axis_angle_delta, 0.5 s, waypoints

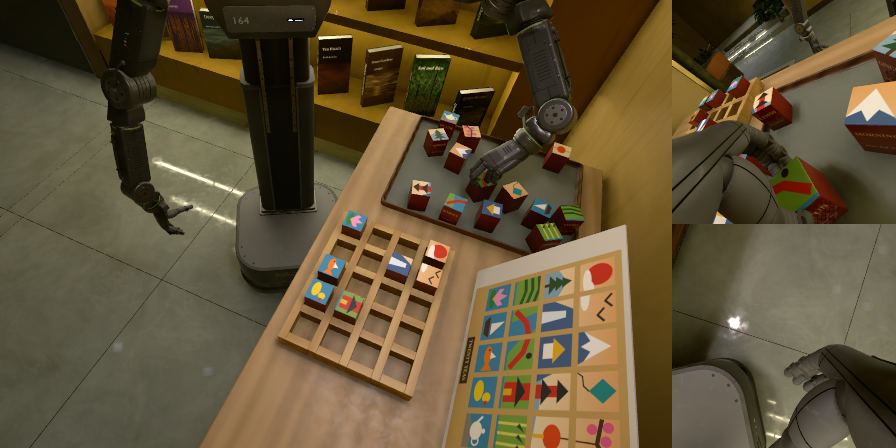R 179 -331 549, -40 68 -61, 43 -45 -78, 81, tips 13 -10 103, 18 89 104, 3 90 105, -11 90 102, -24 88 86. L 397 484 917, 0 0 -100, -18 98 0, 39, tips 13 -13 104, 20 -64 105, 5 -64 105, -8 -34 52, -18 -34 47. Base. Camera 992 21 1608, -58 10 -81, 12 99 4

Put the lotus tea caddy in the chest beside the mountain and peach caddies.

right position: 0.0 0.0 0.0; rotation: 0.99 0.11 -0.05 0.1; thumb: 0.0 0.0 0.0; index: 0.0 0.0 0.0; ring: 0.0 0.0 0.0
left position: 0.4 -0.5 6.2; rotation: 0.00 0.04 1.00 2.0; gripper: 2.4; thumb: 0.1 -1.9 -0.4; index: -0.1 1.0 -0.2; middle: 0.0 1.1 -0.3; ring: 0.0 -0.1 -0.3; little: 0.0 0.0 -0.3
base: 0.0 0.0 0.0
